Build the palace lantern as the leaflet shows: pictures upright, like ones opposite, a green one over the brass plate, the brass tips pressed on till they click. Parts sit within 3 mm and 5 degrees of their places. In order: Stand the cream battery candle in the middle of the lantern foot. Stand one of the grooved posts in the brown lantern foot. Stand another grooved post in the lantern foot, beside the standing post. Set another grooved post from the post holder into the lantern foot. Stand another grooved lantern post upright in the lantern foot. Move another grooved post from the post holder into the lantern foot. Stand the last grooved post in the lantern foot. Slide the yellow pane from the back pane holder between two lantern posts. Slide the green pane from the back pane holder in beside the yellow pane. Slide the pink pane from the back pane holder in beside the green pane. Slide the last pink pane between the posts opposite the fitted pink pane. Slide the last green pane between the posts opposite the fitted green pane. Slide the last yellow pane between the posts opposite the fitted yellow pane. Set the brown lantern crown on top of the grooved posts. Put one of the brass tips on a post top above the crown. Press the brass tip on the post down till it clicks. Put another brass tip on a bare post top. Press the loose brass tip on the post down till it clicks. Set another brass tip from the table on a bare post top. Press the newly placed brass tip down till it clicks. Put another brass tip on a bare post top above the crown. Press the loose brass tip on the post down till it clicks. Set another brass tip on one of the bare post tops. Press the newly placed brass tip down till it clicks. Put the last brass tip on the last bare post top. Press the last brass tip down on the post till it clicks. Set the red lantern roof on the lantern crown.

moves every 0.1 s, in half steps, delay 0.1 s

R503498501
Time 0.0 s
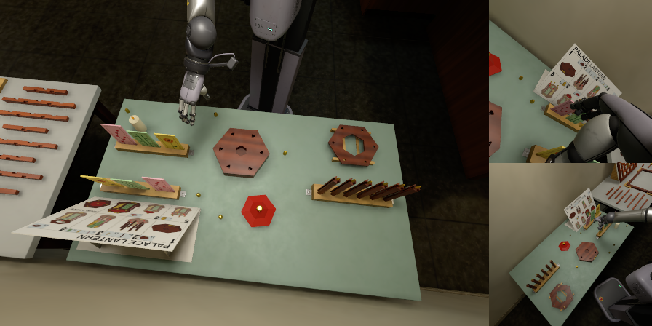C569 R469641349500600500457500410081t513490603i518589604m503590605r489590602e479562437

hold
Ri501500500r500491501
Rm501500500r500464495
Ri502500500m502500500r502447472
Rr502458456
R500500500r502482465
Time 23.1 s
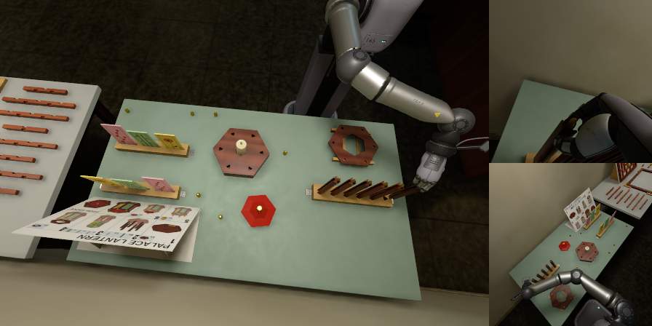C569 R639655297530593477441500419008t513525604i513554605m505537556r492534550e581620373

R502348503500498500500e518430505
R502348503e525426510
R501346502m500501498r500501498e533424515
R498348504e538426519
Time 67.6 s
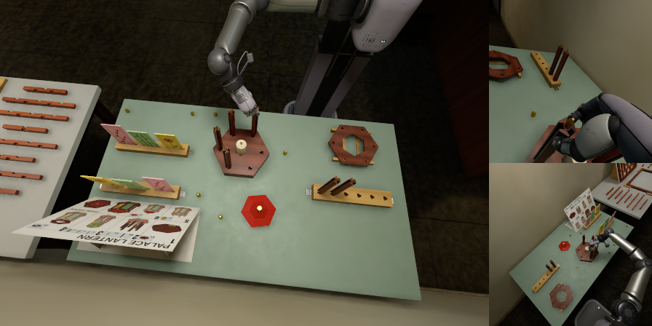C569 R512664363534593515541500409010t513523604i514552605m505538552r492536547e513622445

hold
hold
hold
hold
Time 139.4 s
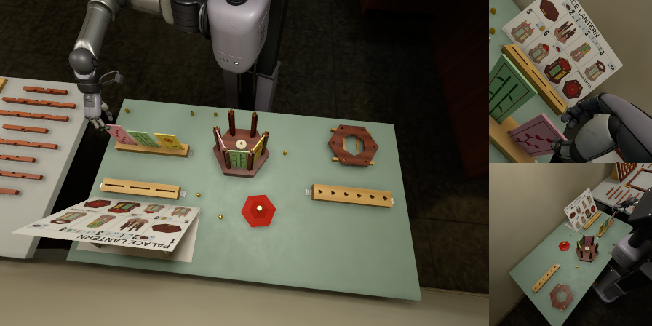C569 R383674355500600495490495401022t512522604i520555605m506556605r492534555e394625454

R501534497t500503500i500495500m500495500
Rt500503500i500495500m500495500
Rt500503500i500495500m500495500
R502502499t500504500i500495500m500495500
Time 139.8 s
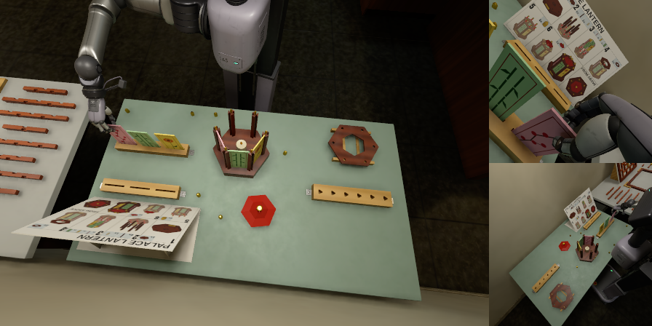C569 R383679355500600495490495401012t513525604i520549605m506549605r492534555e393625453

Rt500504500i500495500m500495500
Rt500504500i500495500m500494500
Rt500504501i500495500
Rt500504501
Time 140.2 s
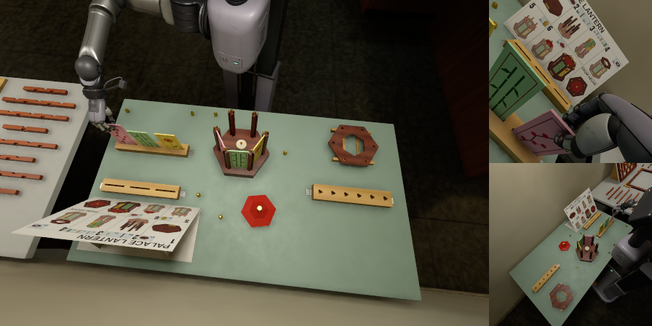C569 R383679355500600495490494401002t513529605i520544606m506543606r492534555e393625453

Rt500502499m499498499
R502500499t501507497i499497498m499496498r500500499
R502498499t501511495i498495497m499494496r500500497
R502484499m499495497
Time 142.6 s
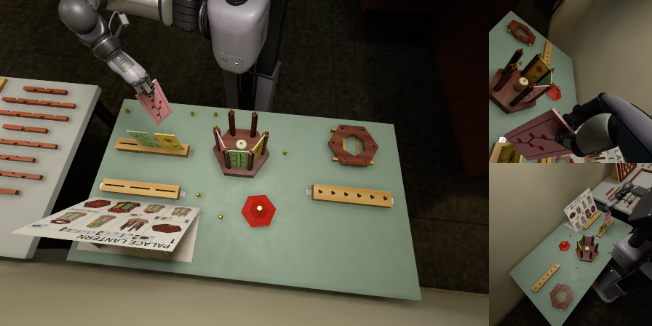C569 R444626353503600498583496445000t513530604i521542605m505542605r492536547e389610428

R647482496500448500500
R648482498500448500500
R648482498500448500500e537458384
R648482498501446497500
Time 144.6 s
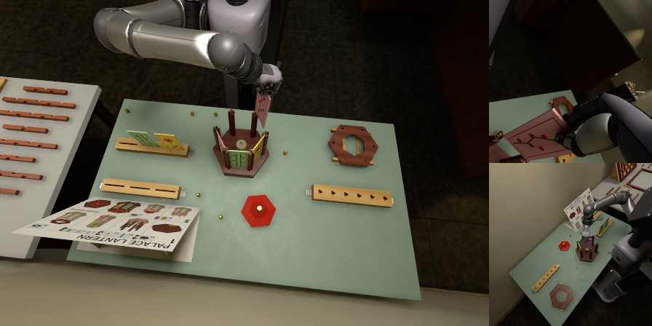C569 R517625352504600501594496535000t513530604i521542605m505542605r492536547e428594370

hold
hold
hold
R502500503
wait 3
R502502503500496500500
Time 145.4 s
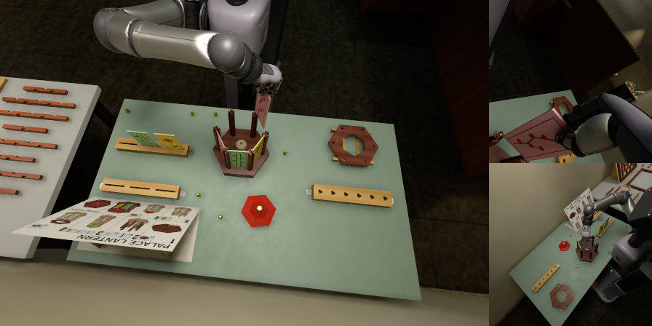C569 R517625352504600501594496535000t513530604i521542605m505542605r492536547e428594370

R502504503499492498500
R502506506498488497500
R502508506498488497500
R502516506e497520492
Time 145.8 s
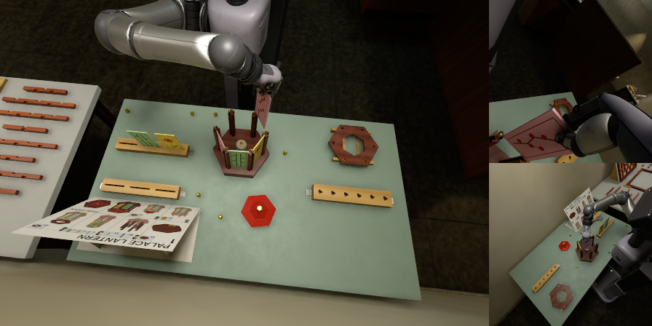C569 R517626353505600501592495539000t513530604i521542605m505542605r492536547e428596369

R502524503
R501532502
R503534501
R501530502
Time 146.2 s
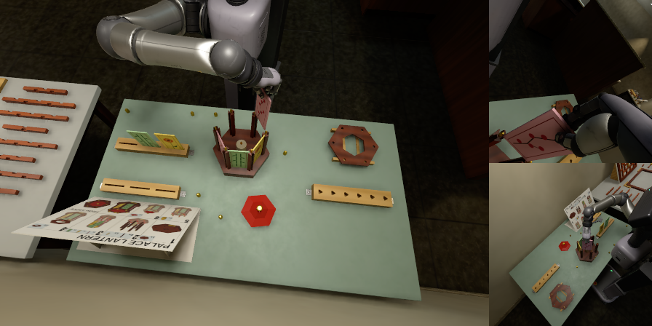C569 R517630353505600501591495541000t513530604i521542605m505542605r492536547e428599368

R501522502
R501514502
hold
hold
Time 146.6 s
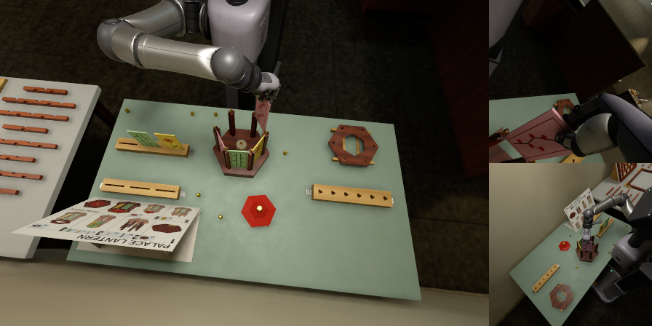C569 R518633353505600501591495541000t513530604i521542605m505542605r492536547e427600368

hold
hold
R502516499
R502536499
R502566499
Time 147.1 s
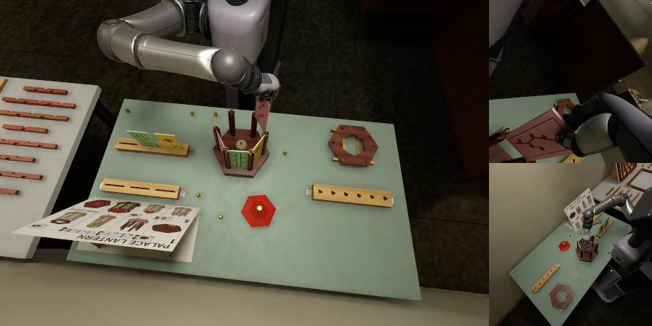C569 R518636353505600501591495541000t513530604i521542605m505542605r492536547e427601368

R503588501
R503606501500498500500e492552488
R503614501
R501616502
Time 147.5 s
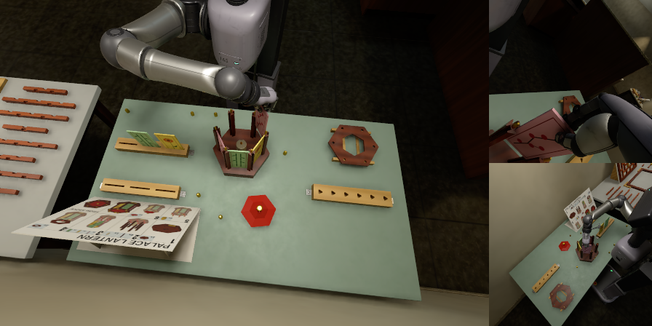C569 R518650353505600501591495542000t513530604i521542605m505542605r492536547e426607366

R501612502
R501596502
R503578501
R503558501
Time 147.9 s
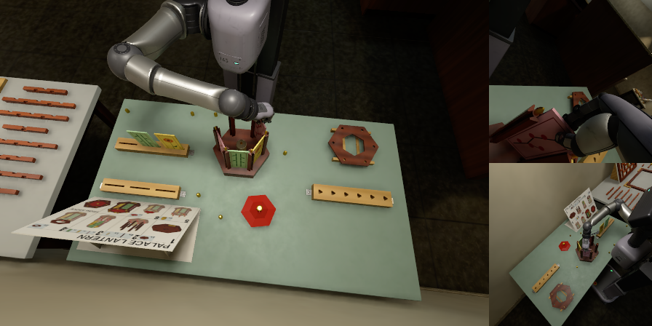C569 R518666353505600501591495542000t513530604i521542605m505542605r492536547e427614365

R503542501
R500524500e497520499
R500512500e496516500
Re500508500
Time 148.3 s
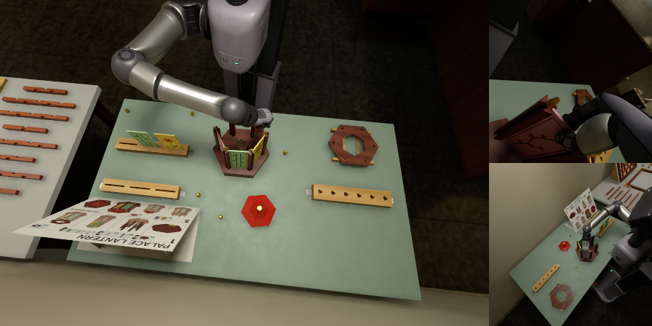C569 R518672353506600501591495542000t513530604i521542605m505542605r492536547e427617364

R501502502500500500500
hold
hold
R500500500t501509497i498496499m500496498
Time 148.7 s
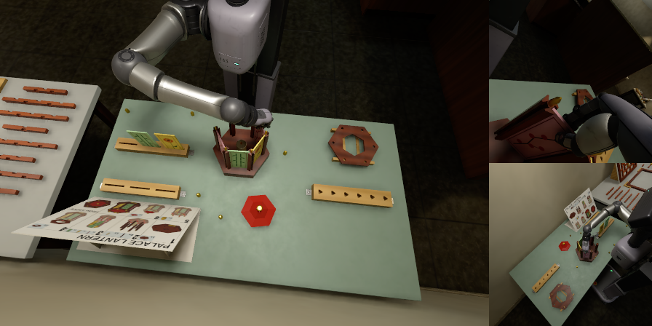C569 R518672353506600501591494542000t513530604i520543605m506543605r492536547e427617364

R500498500t500503499i499499499m500498499
R500496500t500499500i500501500m500501500
R502492499t500498500i501502500m500502500
R503476501t500497500i501503500m500503500
R500458500t500496500i500504500m500504500
R491436501t500489500i500514500m500515500r500499504
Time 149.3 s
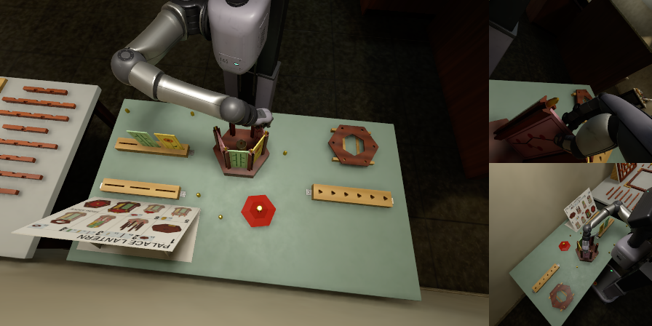C569 R518669353506600501591495542007t512526604i521546605m506546605r492536547e427616365

R474426500t500489500i500516500m500516500
R435438499t500493500r500499505
R396458497i499506500r500499504e420496553
R372478496500506500500r500499504e402510569
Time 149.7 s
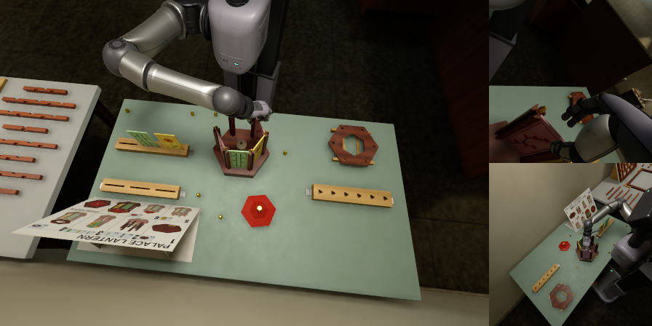C569 R507659352506600501591495542032t512517604i520561605m506562605r492534554e420612369

R368486494500514500500
R382492497501528502500
R399494498502538503500
R409494499500548504500
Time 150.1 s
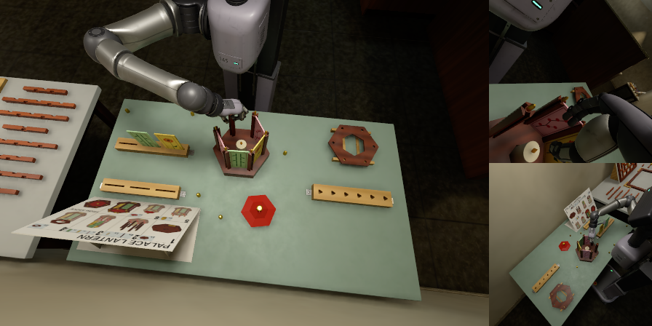C569 R489657351505600500596495528033t512517604i520562605m506562605r492533555e405613382

R415494497500550504500
R415492497500552504500
R417492496500552504500e451500590
R417492496500554504500
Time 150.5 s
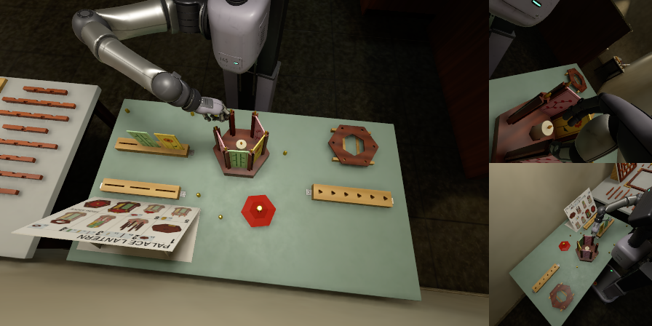C569 R476657351504600499600496504033t512517604i520562605m506562605r492533555e396611396

R417494496499554503500
R417494496501554502500
R415494497502552503500
R417494496502552503500
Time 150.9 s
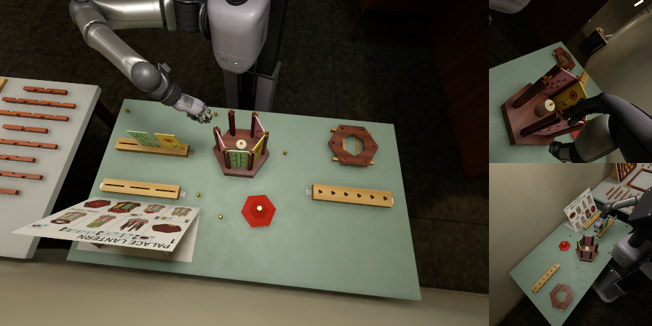C569 R461656350502600499596498471033t512517604i520562605m506562605r492533555e391612410

R417494496502552503500
R417494496502552503500
R415494497502552503500
R415492497502554503500
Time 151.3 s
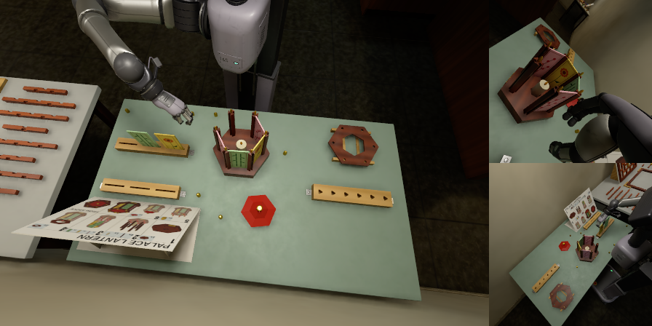C569 R449655350500600500586499448033t512517604i520562605m506562605r492533555e389613422

R416492494502554503500
R416492494502554503500
R416494494502552503500
R417494496502552503500
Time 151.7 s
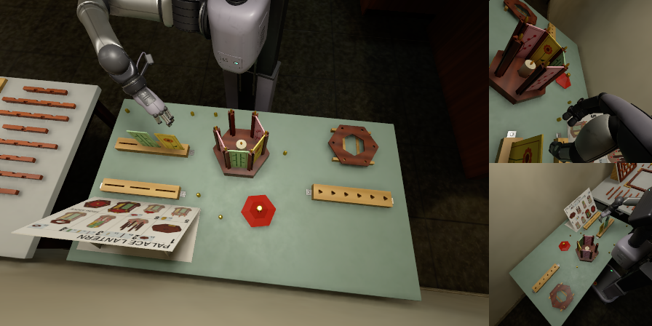C569 R436654349499600501567501426033t512517604i520562605m506562605r492533555e389615432

R415494497504552502500
R415496497503552501500
R416500494503554501500
R419510495503554501500
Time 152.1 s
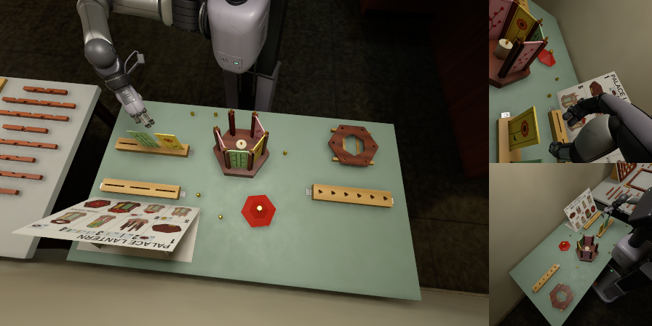C569 R421653349499600503540503408033t512517604i520562605m506562605r492533555e389618438

R421522496502554503500
R431540496504552502500
R443554496504552502500
R460566497503550501500
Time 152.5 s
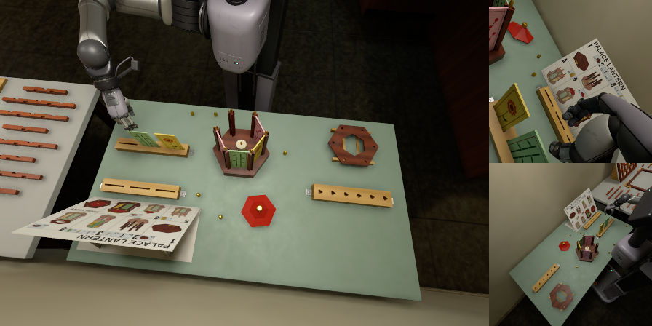C569 R410658348500600505516505401033t512517604i520562605m506562605r492533555e390620441

R473570498501548502500
R487562499501538502500
R496548500500528500500
R500530500
